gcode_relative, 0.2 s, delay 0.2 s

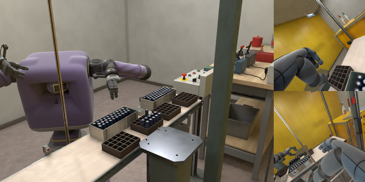R 423 -81 1191, -8 91 -42, 100 6 -7, 83, tips 17 -11 104, 26 92 107, 7 92 107. L 569 345 1095, 52 8 -85, -84 -15 -53, 28, tips 17 -18 105, 26 -62 106, 7 -62 106. Camera 1666 330 1529, -93 11 -35, 12 99 -2

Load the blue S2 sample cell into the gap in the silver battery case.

T2 G91 G1 X0.1 Y0.0 Z0.5 A-0.2 B-0.1 C-0.1 S27.1
